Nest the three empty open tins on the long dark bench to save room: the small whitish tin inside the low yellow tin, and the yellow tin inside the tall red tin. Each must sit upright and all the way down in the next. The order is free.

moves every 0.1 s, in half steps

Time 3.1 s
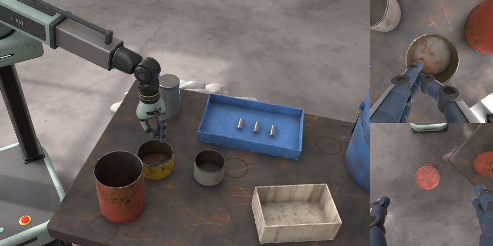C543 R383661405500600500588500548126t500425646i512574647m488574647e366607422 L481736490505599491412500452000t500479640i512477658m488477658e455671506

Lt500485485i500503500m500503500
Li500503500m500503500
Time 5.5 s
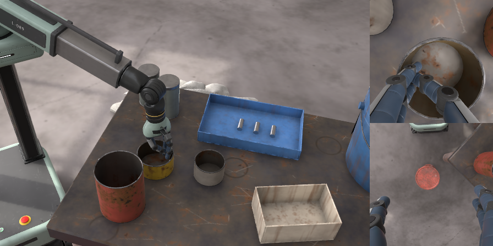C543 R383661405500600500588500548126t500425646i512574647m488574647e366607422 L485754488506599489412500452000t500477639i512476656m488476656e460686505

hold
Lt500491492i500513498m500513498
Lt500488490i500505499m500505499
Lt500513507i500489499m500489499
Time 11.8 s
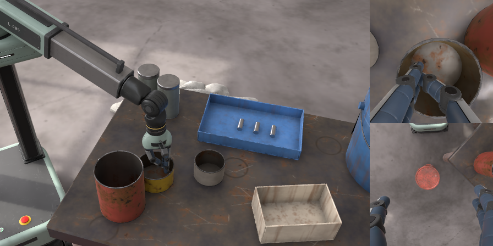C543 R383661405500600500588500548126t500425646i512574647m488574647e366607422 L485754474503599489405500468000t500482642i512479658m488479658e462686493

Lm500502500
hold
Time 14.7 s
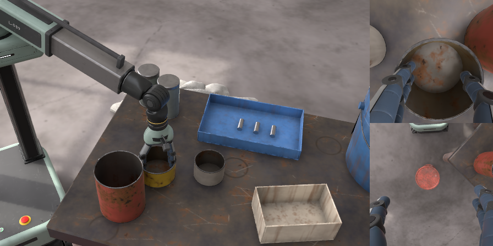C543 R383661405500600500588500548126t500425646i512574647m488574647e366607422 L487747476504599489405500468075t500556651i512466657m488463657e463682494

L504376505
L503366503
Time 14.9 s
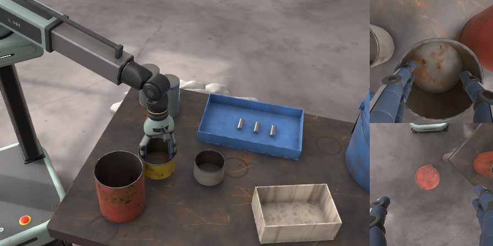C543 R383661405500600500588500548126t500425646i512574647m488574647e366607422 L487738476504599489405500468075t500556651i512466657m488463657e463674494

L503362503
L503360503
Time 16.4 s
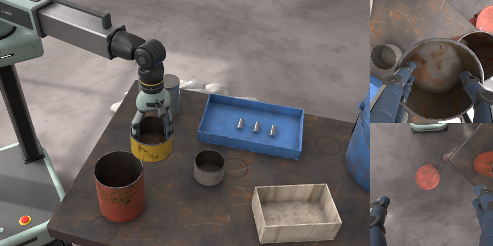C543 R383661405500600500588500548126t500425646i512574647m488574647e366607422 L484704462503599489405500468075t500556651i512466657m488463657e461644483

L458500477
L428502460502500499500
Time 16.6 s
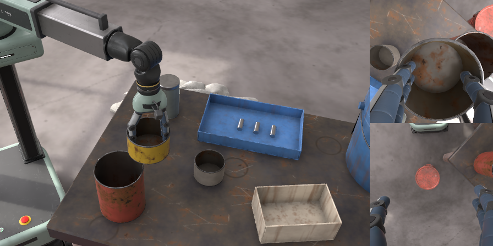C543 R383661405500600500588500548126t500425646i512574647m488574647e366607422 L481705460503599489405500468075t500556651i512466657m488463657e459644482

L412504451
L401506445501500497500
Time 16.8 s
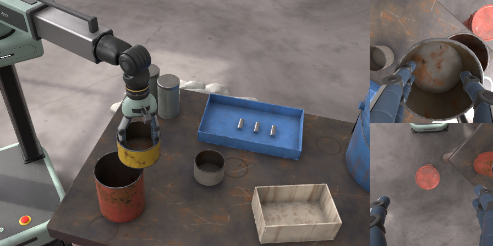C543 R383661405500600500588500548126t500425646i512574647m488574647e366607422 L475705457504599489405500468075t500556651i512466657m488463657e453645479

L404510446501500497500
L422522456
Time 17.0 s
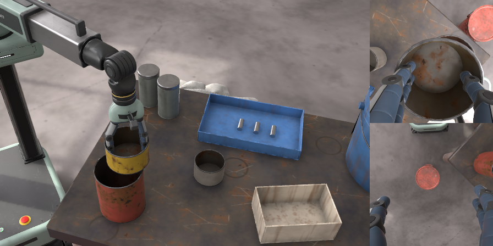C543 R383661405500600500588500548126t500425646i512574647m488574647e366607422 L468706453505599490405501467075t500556651i512466657m488463657e445646475

L447538471
L471550485
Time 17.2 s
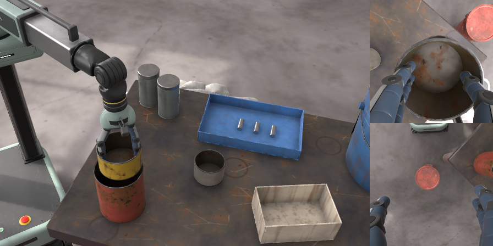C543 R383661405500600500588500548126t500425646i512574647m488574647e366607422 L462709450505599490405502467075t500556651i512466657m488463657e441648473

L487556494
L495568498
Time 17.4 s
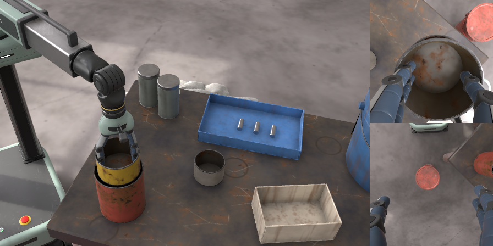C543 R383661405500600500588500548126t500425646i512574647m488574647e366607422 L461714449505599490405501467075t500556651i512466657m488463657e439652472

L497580499
L498592501
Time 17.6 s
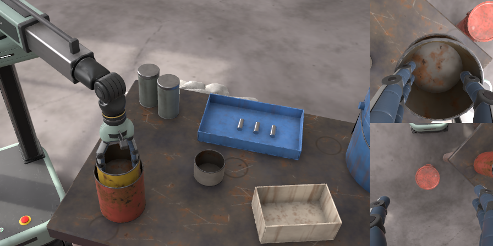C543 R383661405500600500588500548126t500425646i512574647m488574647e366607422 L461721449505599490405501467075t500556651i512466657m488463657e439657472

L498596501
L498596501
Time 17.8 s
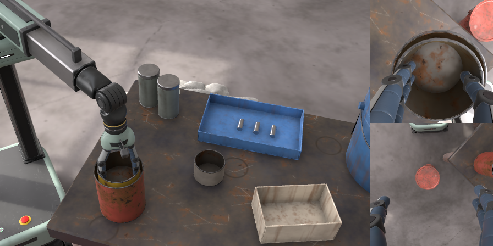C543 R383661405500600500588500548126t500425646i512574647m488574647e366607422 L461729449505599490405501468075t500556651i512466657m488463657e440663472

L498596501
L498596501
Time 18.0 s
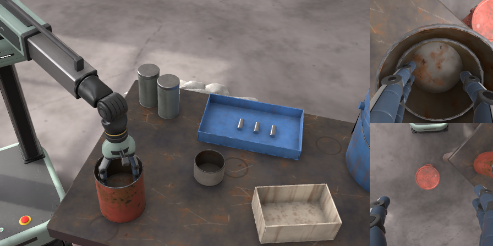C543 R383661405500600500588500548126t500425646i512574647m488574647e366607422 L461737449505599490405501468075t500556651i512466657m488463657e440670472

L500594500
L500580500
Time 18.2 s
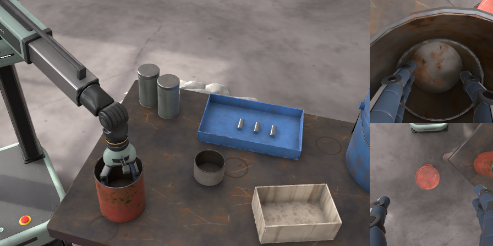C543 R383661405500600500588500548126t500425646i512574647m488574647e366607422 L461743449505599490405501468075t500556651i512466657m488463657e440677472

L500564500
L498546501
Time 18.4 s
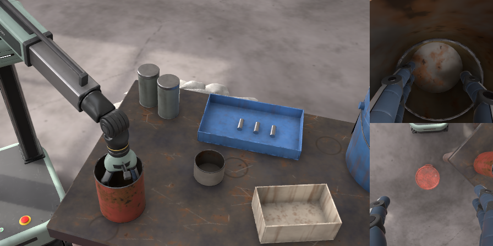C543 R383661405500600500588500548126t500425646i512574647m488574647e366607422 L461749449505599490405501468075t500556651i512466657m488463657e440682471

L498534501
L498520501
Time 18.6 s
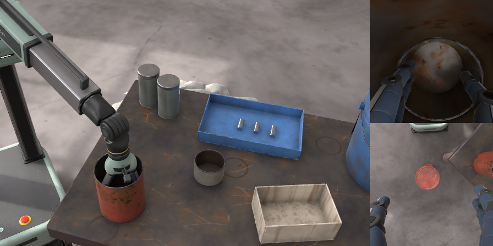C543 R383661405500600500588500548126t500425646i512574647m488574647e366607422 L461753449505599490405501468075t500556651i512466657m488463657e440685471

hold
hold
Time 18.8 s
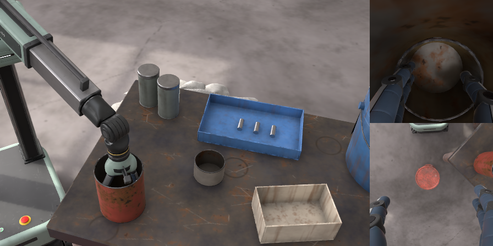C543 R383661405500600500588500548126t500425646i512574647m488574647e366607422 L461754449505599490405501468075t500556651i512466657m488463657e440686471

hold
Lt500465505i500526498m500528498
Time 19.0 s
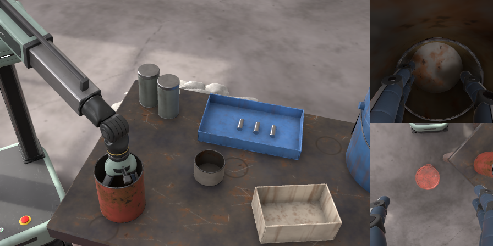C543 R383661405500600500588500548126t500425646i512574647m488574647e366607422 L461754449505599490405502468074t500556651i512466657m488463657e440686471

Lt500438500i500528498m500531497
Lt500414486i500529497
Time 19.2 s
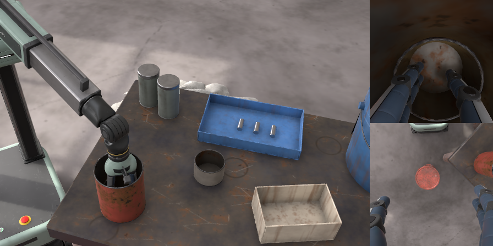C543 R383661405500600500588500548126t500425646i512574647m488574647e366607422 L461754449505599490405501468016t500518656i512485657m488485656e440686471

Lt500428474i500514498m500513498
L500498500t500460479i500503499m500502500
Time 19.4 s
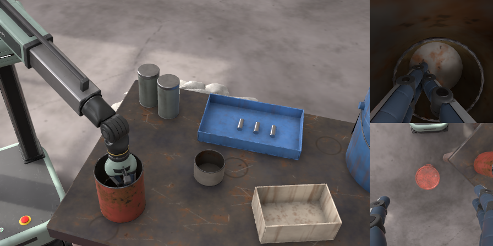C543 R383661405500600500588500548126t500425646i512574647m488574647e366607422 L461754449505599490405501468000t500486647i512485657m488484657e440686472

Lt500476485i500503499
Lt500480487i500507499m500505499
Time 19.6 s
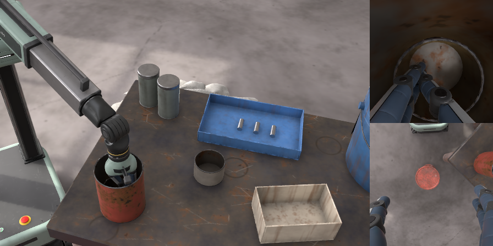C543 R383661405500600500588500548126t500425646i512574647m488574647e366607422 L461754449505599490405501468000t500484646i512483657m488482657e440686472

Lt500481487i500505500m500505499
L500484500t500481487i500505500m500505499
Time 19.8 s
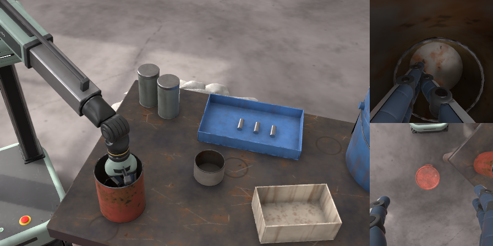C543 R383661405500600500588500548126t500425646i512574647m488574647e366607422 L461754449505599490405501468000t500483646i512480657m488481657e440686472

L500460500t500482487m500508499
L500426500i500506499
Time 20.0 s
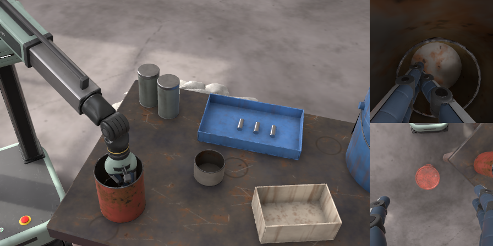C543 R383661405500600500588500548126t500425646i512574647m488574647e366607422 L461751449505599490405501468000t500483645i512480658m488480657e440684472

L498392501t500482486i500506499
L498368501m500507499
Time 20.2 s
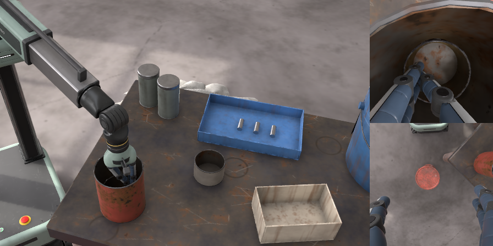C543 R383661405500600500588500548126t500425646i512574647m488574647e366607422 L461742449505599490405501467000t500483645i512480657m488480657e440678472

L498354501i500504500m500508499
L508352504499498498500t500482485i500503500
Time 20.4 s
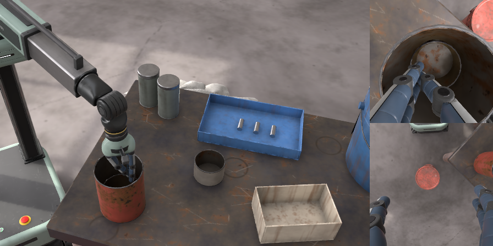C543 R383661405500600500588500548126t500425646i512574647m488574647e366607422 L461731449505599490405501467000t500482645i512479658m488479658e440669472

L521354510499492496500t500483486
L546378521495480493500t500483485
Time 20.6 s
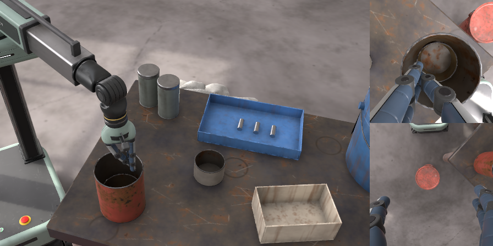C543 R383661405500600500588500548126t500425646i512574647m488574647e366607422 L463719450506599489406502465000t500482644i512478658m488479658e440659473

L574416535494468489500t500483485i500507499
L597454545491460488500t500480482i500506499
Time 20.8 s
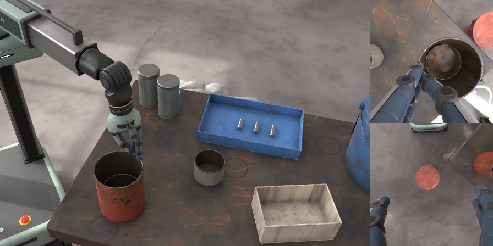C543 R383661405500600500588500548126t500425646i512574647m488574647e366607422 L469713453510599488410504457000t500483644i512479658m488480658e442652475

L610482551489456487500t500481483m500508499
L615494554486454486500t500480482m500507499
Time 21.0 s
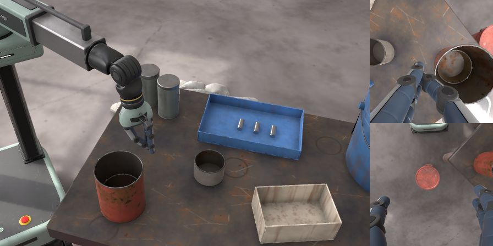C543 R383661405500600500588500548126t500425646i512574647m488574647e366607422 L478711457515598487416506446000t500483644i512480657m488480658e447651479

L618500555484454485500t500480481i500504500
L615502554484454485500
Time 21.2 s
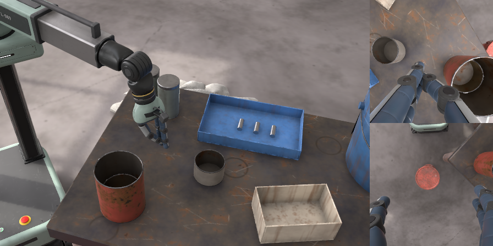C543 R383661405500600500588500548126t500425646i512574647m488574647e366607422 L488712461521597485424506436000t500483643i512480657m488480657e453651483

L615504554481454483500t500482483i500503500m500506499
L615512554481456483500t500480481
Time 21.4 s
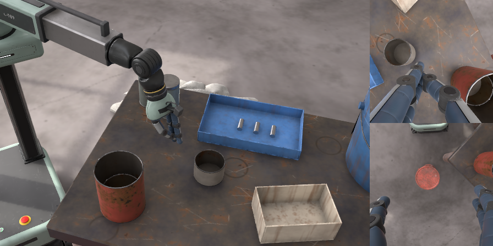C543 R383661405500600500588500548126t500425646i512574647m488574647e366607422 L495712464525595483431506428000t500483643i512480658m488481657e458653487

L616522556479456484500t500481482
L610542551482460485500t500480481
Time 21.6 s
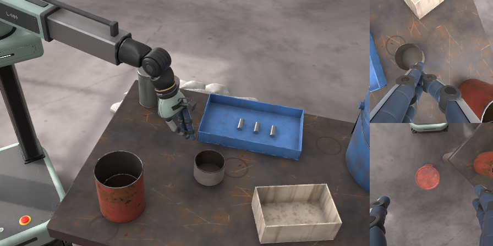C543 R383661405500600500588500548126t500425646i512574647m488574647e366607422 L504713468531593482440505420000t500483643i512480658m488481657e463655492

L602566546483464487500t500481482
L585590539487470488500t500481481
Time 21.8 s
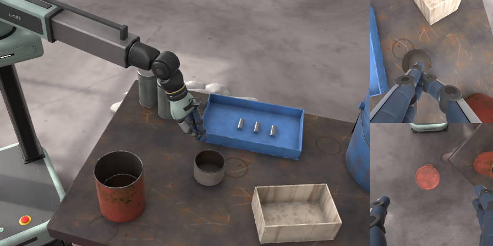C543 R383661405500600500588500548126t500425646i512574647m488574647e366607422 L515719473538591481451502413000t500483642i512479658m488481657e468660495

L567606533490476489500t500482482
L547606523493482492500t500481481
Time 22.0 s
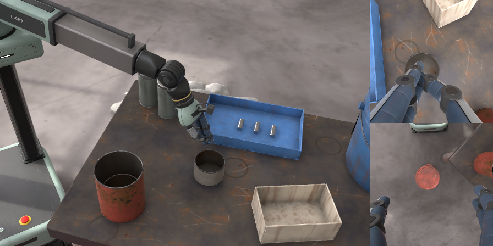C543 R383661405500600500588500548126t500425646i512574647m488574647e366607422 L521728476541589481457501410000t500483642i512479658m488481657e472668498

L533592516495486493500t500482482
L521566510
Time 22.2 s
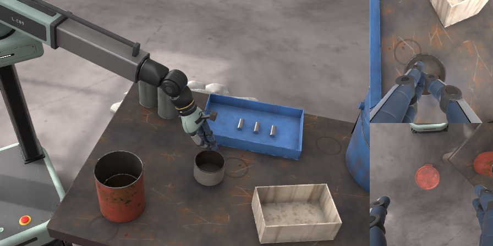C543 R383661405500600500588500548126t500425646i512574647m488574647e366607422 L523736477543588481460500408000t500483641i512479658m488482657e474675499

L510536505t500482483
L503514503t500483484i500503500
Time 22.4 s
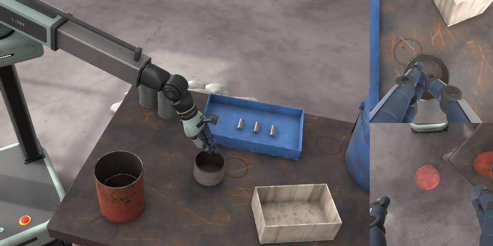C543 R383661405500600500588500548126t500425646i512574647m488574647e366607422 L524738477544588481461500408000t500483641i512479658m488482657e475679499

hold
Lt500480480
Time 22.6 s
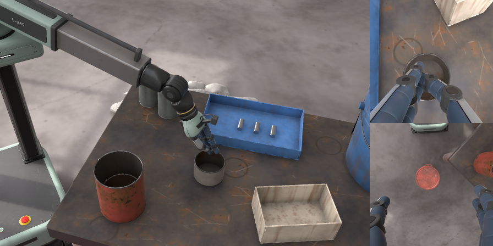C543 R383661405500600500588500548126t500425646i512574647m488574647e366607422 L524739478544588482461500408000t500483641i512479658m488482657e475680499

Lt500482483
L498500501t500483484
L501514502t500482483
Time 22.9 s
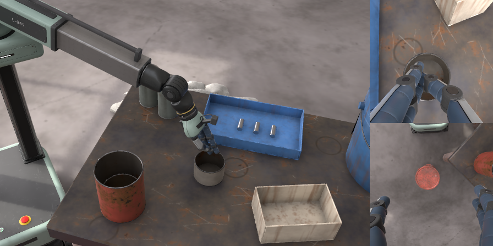C543 R383661405500600500588500548126t500425646i512574647m488574647e366607422 L524739478544588482461500408000t500484641i512479658m488482657e475680499

L504530505t500483484
L507542508500502500500t500480482
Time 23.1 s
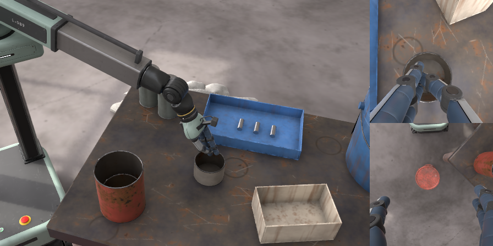C543 R383661405500600500588500548126t500425646i512574647m488574647e366607422 L525741478544588482461500408000t500484641i512480658m488482657e475682499

L509548512
L507546512t500479481
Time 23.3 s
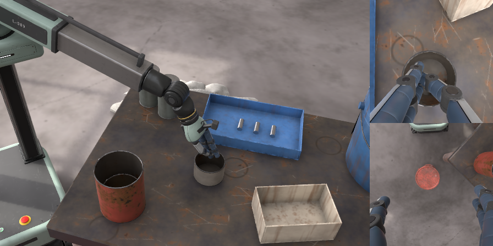C543 R383661405500600500588500548126t500425646i512574647m488574647e366607422 L526746479544588481461500408000t500484642i512480658m488482657e476685500

L505544513t500483484
L505538513t500483484
